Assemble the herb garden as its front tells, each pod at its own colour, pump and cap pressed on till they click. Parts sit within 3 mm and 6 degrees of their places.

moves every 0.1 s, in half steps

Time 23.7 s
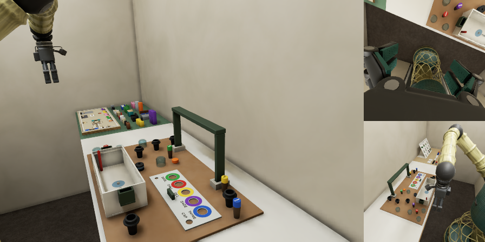C517 R353529523500600500547500412112e406459416

hold
B505500500
B517500500
B528500500
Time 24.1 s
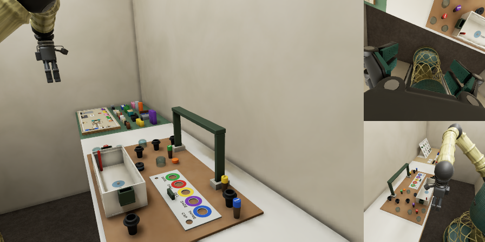C517 R356528525500600500547500412112e408459418

B532500500
B525500500
hold
hold
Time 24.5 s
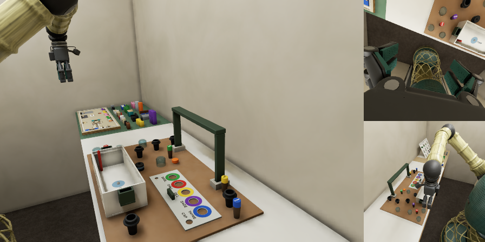C517 R365529529499600500547500412112e417459422

hold
hold
hold
hold
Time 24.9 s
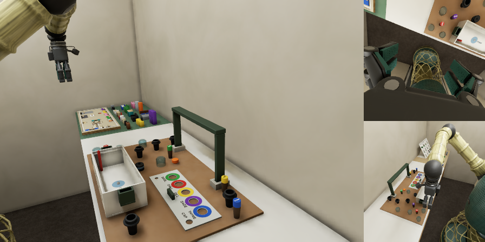C517 R365529529500600500547500412112e417459422

hold
hold
R503504503
R506504506503502499500
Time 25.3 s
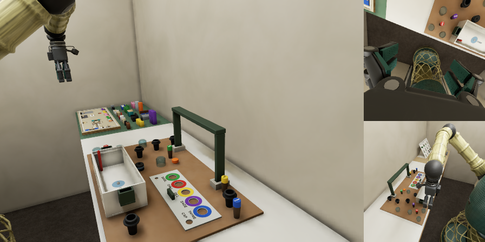C517 R364529530500600500547500412112e417459422

R508504509505502497500
R511506512508502496500
R515510518510504495500
R520510523513506494500
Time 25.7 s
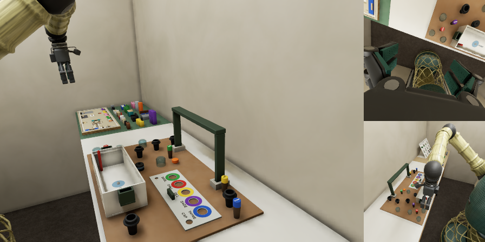C517 R367531533503600507544504410112e417459422

R523512526514506494500e507510498
R526512531517506493500e511512497
R531514535520506492500e509510497
R534514538522506490500
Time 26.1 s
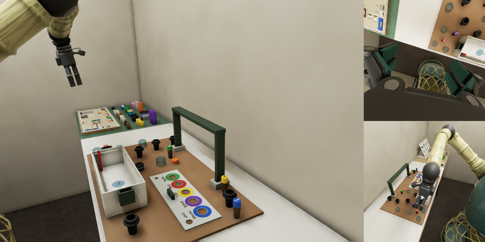C517 R374534540509598519541514410112e419461422

R533512540524506491500
R535510543526504492500
R536510545528504490500
R537508548530502491500e513514494
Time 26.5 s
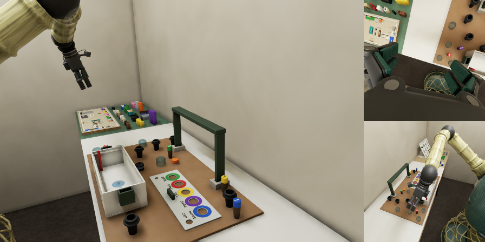C517 R382536549517591537539528412112e420463421

R535504549532500491500
R533504548532500491500
R529502547534498492500
R523498545534494492500e512514489
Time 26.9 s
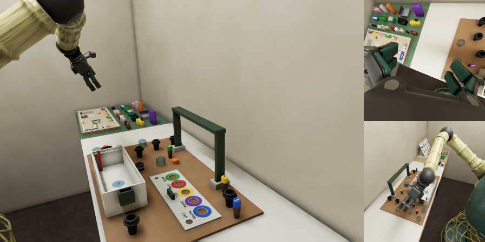C517 R388537560521579557542545421112e423466419

R520498542533490494500e510514489
R514496540533488496500e512514489
R507498538533484496500e514516490
R498498531531482495500e514516490
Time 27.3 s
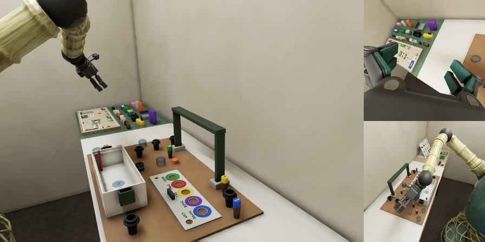C517 R391536568517563576551560438112e425469418

R492500525530480497500e514518488
R488500519527476500500e513516487
R483500513524474504500e513516487
R479502508522474505500e513516487
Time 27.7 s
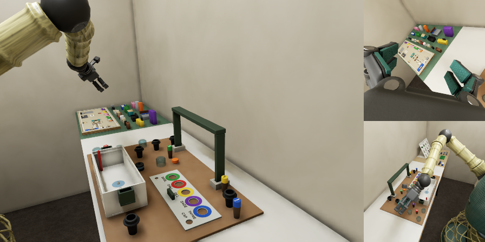C517 R389536572503547588559570461112e428472415

R477506501519474506500e511512487
R477508493514474509500e509510484
R482510486507474511500e508508482
R484516478502474513500e506504481
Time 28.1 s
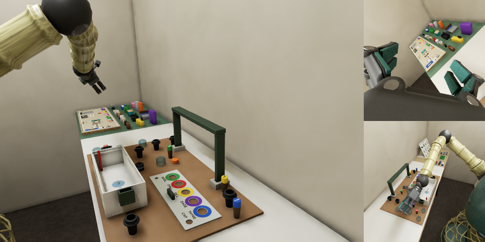C517 R384538570483539591560577478112e429474412

R488522471496474513500e504500480
R490530465490474511500e504500480
R496538459484478510500e502498482
R503546453479480508500e502496482
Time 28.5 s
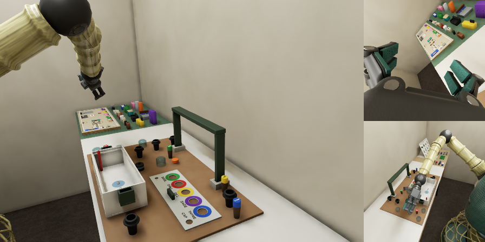C517 R383545562465543583557580482112e430474408

R510556444471480505500e502496482
R517558440468484502500e499496483
R525562437466488500500e499494483
R532564433463492497500e499494485
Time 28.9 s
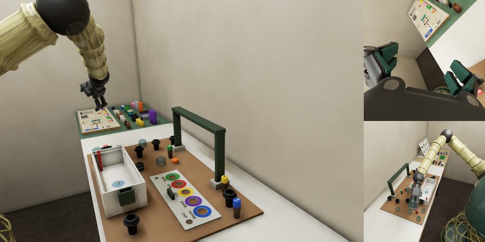C517 R387558548456560566558576470112e431474404

R539564431462494494500e500496485
R545564431461498492500e500496487
R551562428461502490500e499496489
R555558427462504488500e497496489
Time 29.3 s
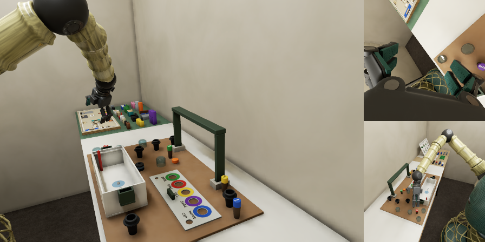C517 R397572533460579547562561451112e432474400

R561552429463508486500e497496491
R564546432463510484500e498494493
R565540435466510483500e498494493
R562534438468512481500e498496493
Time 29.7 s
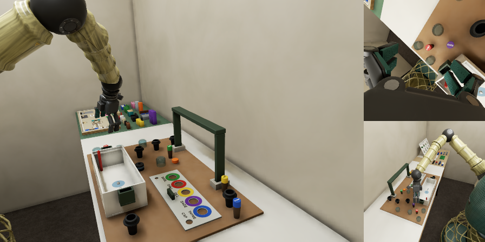C517 R411582518472592527563539433112e432474397

R561530442470512482500e498496493
R560524446475512481500e497496495
R556520449476512482500e497496495
R551516453480512483500e499496496
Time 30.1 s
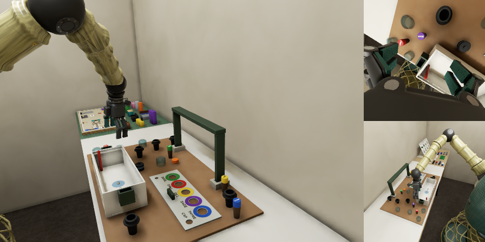C517 R424588506486598511560518422112e432474394

R546512460482512484500e499496497
R540508467484510484500e498496499
R534506473487508487500e498498499
R528504478490506491500e498498499
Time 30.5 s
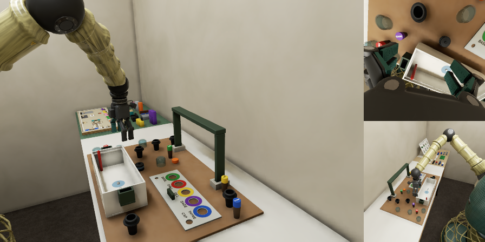C517 R432589498496600502554504416112e432474393

R521502481492506491500e500498500
R514500488494504494500e500498500
R508500494497502497500
hold
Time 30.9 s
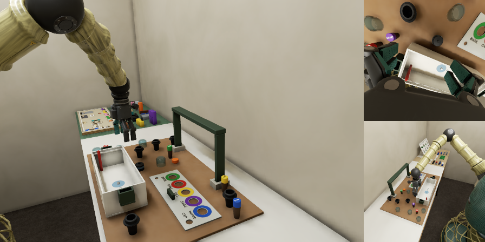C517 R435590496499600498552499415112e432473393

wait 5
R497500501
hold
hold
hold
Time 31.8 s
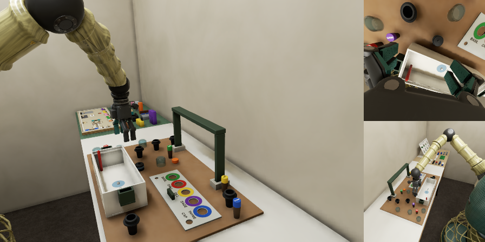C517 R435590496499600498552499415112e432473393

R514506494500500500460
R533516490501500498460
R547530484500500500460
R555540480500500500461e518534483
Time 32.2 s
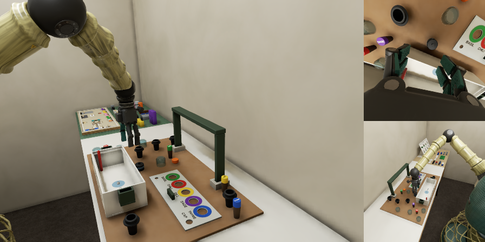C517 R442594493499600498552499415062e433476392

R547550484e520538490
R529554488e516534501
R512548495
R503536499
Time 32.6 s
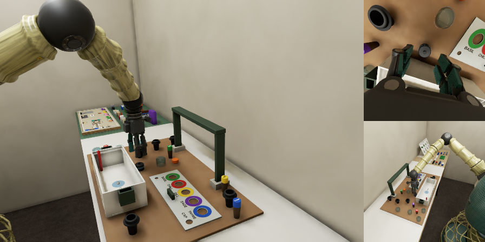C517 R448605491500600498552499415062e437483391

R500518500
hold
hold
hold
R497520501
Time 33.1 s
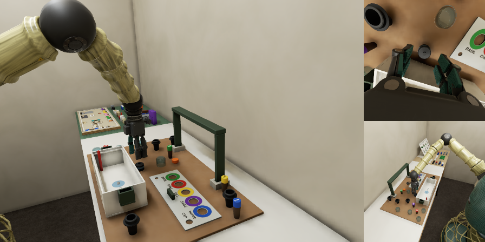C517 R449607491500600498552499415062e437484392

R499540502e510524509
R500550500
R500546500
R498538499
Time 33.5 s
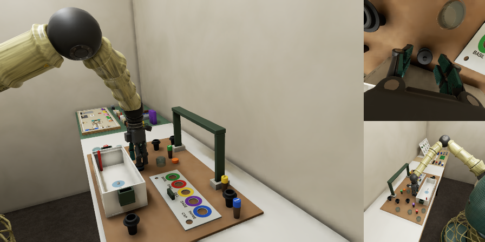C517 R448616491500600498552499415062e439489395

R500530500
R500522500
R500516500
hold
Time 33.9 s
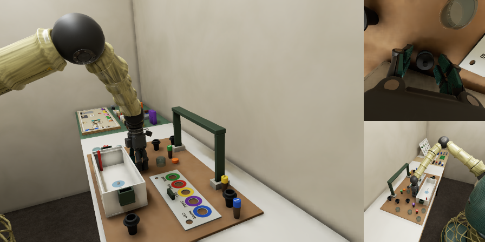C517 R449622491500600498552499415062e440491397

hold
R497498501502500501460
R499500502502500501460
R500500500500500500460
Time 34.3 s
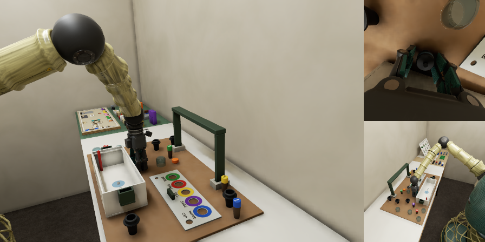C517 R448622491500600499552499415039e440492397

R500500500498500499461
Re501504496
R500500500500500500500
hold
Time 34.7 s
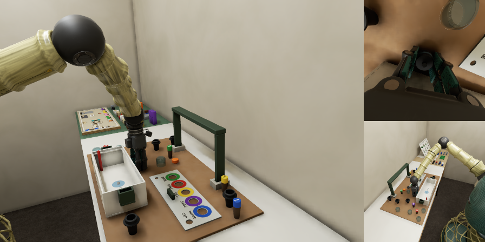C517 R449622491500600499552499415037e440492397

hold
hold
hold
hold
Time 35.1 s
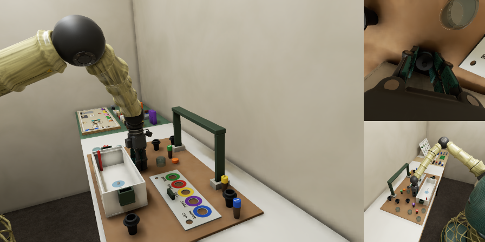C517 R449622491500600499552499415037e440492397

R500478500
R500454500
R497426501e488464477
R498410499e485458470
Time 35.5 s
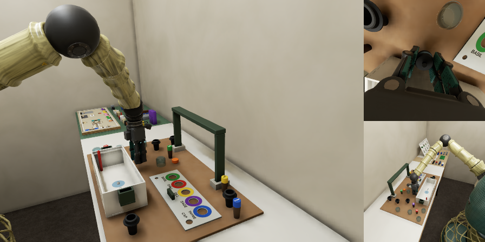C517 R448610491500600499552499415037e438487394

R497404491500496500500e481454460
R490406480500492500500e480454451
R478420457500486500500e480460437
R466438436499478502500e479468422
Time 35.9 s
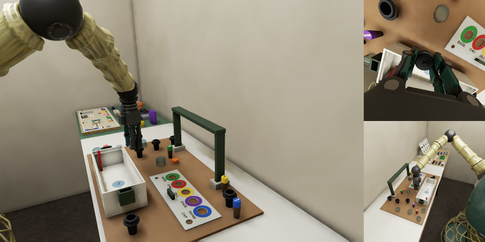C517 R445592484500600499559499419037e434477383

R459464419499472502500e482482412
R456488414497470501500e486496412
R456514414497470501500e491508417
R460536422497472501500e495518431
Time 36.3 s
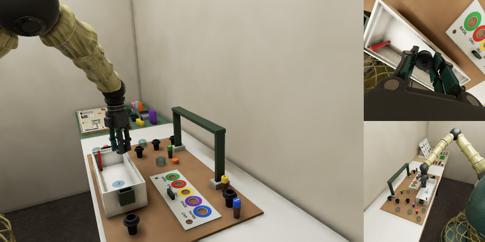C517 R436591467500600499575499434037e431476364

R468556441499480502500e503526457
R479566462500488500500e511532487
R489560482500492500500
R496546494
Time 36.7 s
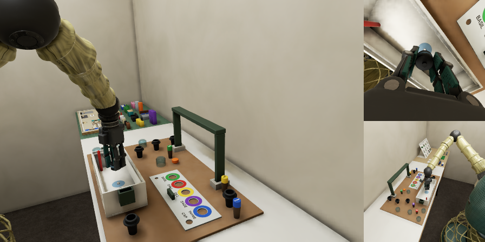C517 R432604459500600499581499441037e432481358

R498524499
hold
hold
hold
hold
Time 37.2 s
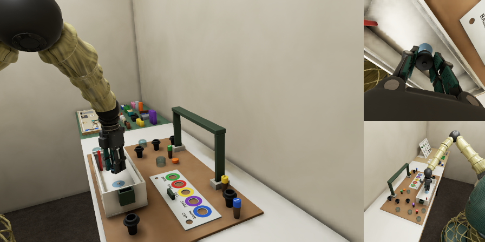C517 R432606459500600499581499441037e433483360

R500514500
R501530498
R500538500e512520514
R500540500e512522514
